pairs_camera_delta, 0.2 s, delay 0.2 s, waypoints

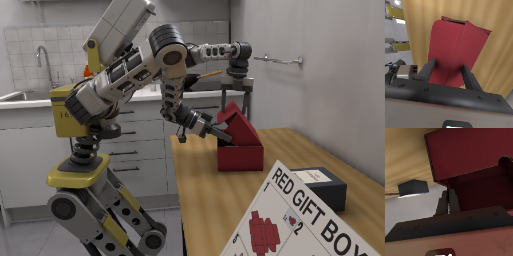R 118 32 1058, 89 45 5, 9 -29 95, 5. L 148 -65 1146, -8 96 26, 100 9 -1, 64. Base. Camera 428, -4 -96 -26

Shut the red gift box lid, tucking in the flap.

R: position x=-20 y=+10 z=+3 rotation rx=-0.8 ry=-3.8 rz=+3.4 grip=+8 | L: position x=+6 y=+6 z=+1 rotation rx=+0.2 ry=-0.5 rz=+1.5 grip=-1 | base forward=+0 left=+0 turn_left=+0.0
